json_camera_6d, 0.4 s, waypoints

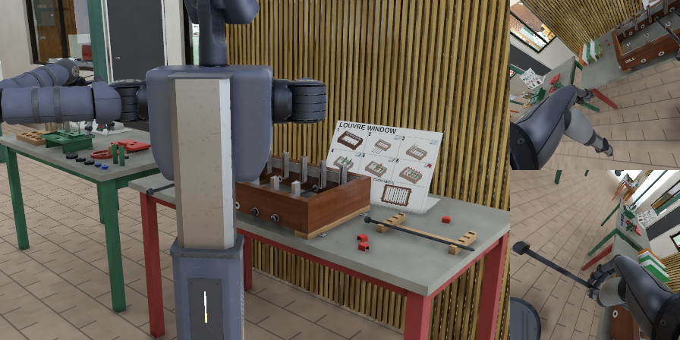R -202 24 1663, 1 96 28, -68 -20 70, 5, tips 14 37 124, 24 57 125, 6 58 125, -10 42 56, -22 42 51. L -492 -126 1690, 1 96 28, -38 26 -89, 96, tips 15 12 123, 21 -106 124, 4 -106 125, -13 -107 122, -28 -104 102. Base. Camera 683, -1 -96 -28
{"right": {"position": [-0.202, 0.024, 1.663], "rotation": [-0.730, 0.202, -0.653, -0.683, -0.196, 0.703], "gripper": 0.005, "thumb": [0.014, 0.037, 0.124], "index": [0.024, 0.057, 0.125], "middle": [0.006, 0.058, 0.125], "ring": [-0.010, 0.042, 0.056], "little": [-0.022, 0.042, 0.051]}, "left": {"position": [-0.492, -0.126, 1.690], "rotation": [0.924, 0.098, -0.370, -0.383, 0.263, -0.886], "gripper": 0.096, "thumb": [0.015, 0.012, 0.123], "index": [0.021, -0.106, 0.124], "middle": [0.004, -0.106, 0.125], "ring": [-0.013, -0.107, 0.122], "little": [-0.028, -0.104, 0.102]}, "base": [0.000, 0.000, 0.000]}

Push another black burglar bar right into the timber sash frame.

{"right": {"position": [-0.201, 0.023, 1.662], "rotation": [-0.730, 0.202, -0.653, -0.683, -0.198, 0.703], "gripper": 0.000, "thumb": [0.017, 0.052, 0.120], "index": [0.023, 0.050, 0.123], "middle": [0.005, 0.052, 0.122], "ring": [-0.010, 0.042, 0.057], "little": [-0.021, 0.042, 0.051]}, "left": {"position": [-0.489, -0.127, 1.690], "rotation": [0.924, 0.099, -0.370, -0.383, 0.264, -0.885], "gripper": 0.096, "thumb": [0.015, 0.012, 0.123], "index": [0.021, -0.106, 0.124], "middle": [0.004, -0.106, 0.125], "ring": [-0.013, -0.107, 0.122], "little": [-0.028, -0.104, 0.102]}, "base": [0.008, 0.000, 0.064]}
